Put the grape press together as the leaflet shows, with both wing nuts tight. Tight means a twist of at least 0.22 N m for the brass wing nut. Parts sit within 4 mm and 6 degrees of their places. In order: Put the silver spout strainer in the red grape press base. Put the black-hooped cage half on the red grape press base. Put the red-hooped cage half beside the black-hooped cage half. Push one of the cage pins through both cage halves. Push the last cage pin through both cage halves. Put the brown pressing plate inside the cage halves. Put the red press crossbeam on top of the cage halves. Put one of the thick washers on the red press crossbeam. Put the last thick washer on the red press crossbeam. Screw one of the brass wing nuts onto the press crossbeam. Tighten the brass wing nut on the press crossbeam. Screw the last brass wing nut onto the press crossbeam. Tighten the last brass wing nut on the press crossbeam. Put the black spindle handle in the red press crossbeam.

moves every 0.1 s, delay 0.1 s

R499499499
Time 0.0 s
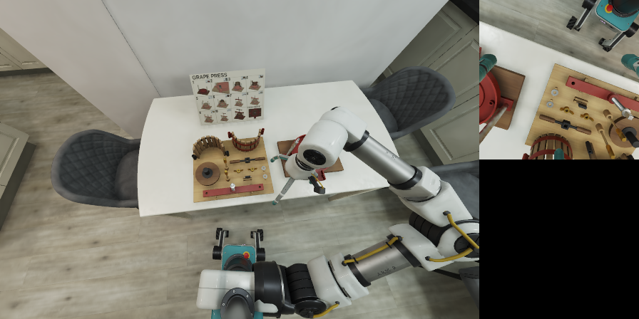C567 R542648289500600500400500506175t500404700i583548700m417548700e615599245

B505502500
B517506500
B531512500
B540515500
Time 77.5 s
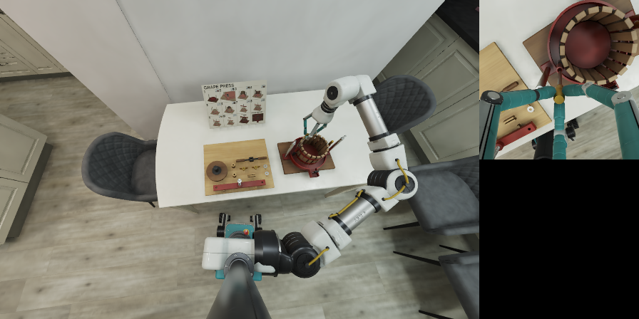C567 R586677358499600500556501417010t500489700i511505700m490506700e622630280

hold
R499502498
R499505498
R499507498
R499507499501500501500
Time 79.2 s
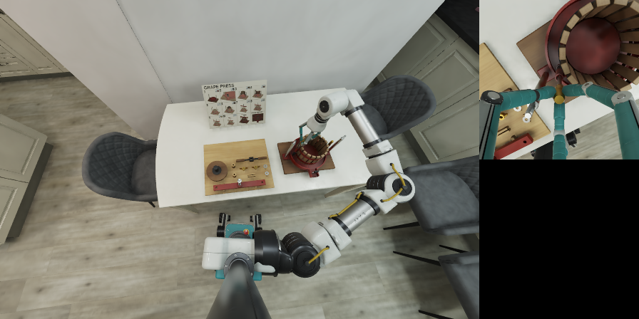C567 R586694357498600500556501417010t500489700i511505700m490506700e625636278

R498523499
R498522500
R498518500
R498514499
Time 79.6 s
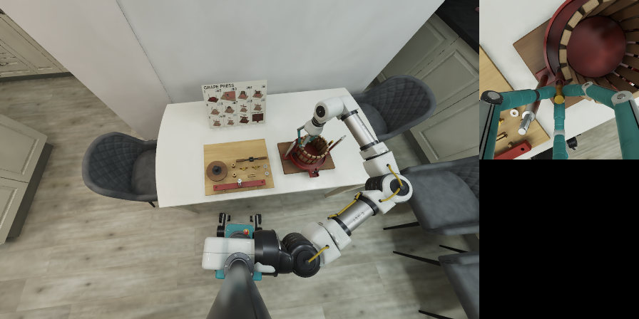C567 R586701358498600500556501417010t500489700i511505700m490506700e626639278

R499511499
R499507499
R499504499
hold
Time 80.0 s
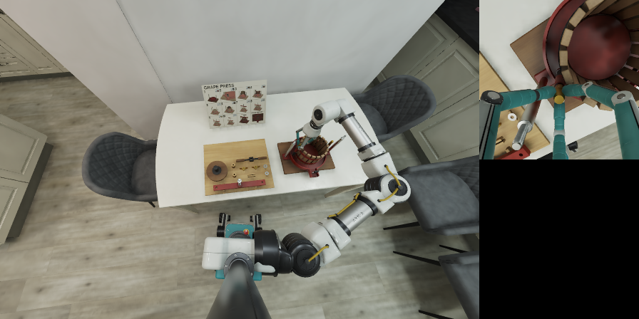C567 R586706358498600500556501417010t500489700i511505700m490506700e626641278

hold
Rt500501500i499500500m500499500
Rt500501500m500499500
Rt500499500i501500500m499500500
Ri501500500m499501500
Rt500498500i501500500m499501500
Rt500498500i502501500m498501500
Rt500494500i504503500m496503500
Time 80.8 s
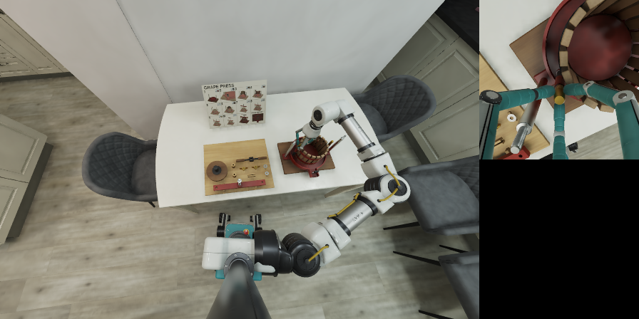C567 R586707358498600500556501417015t500486700i513506700m488507700e626641278

Rt500490499i508506499m491505499
Rt500487499i511507499m488506499
Ri508505500
hold
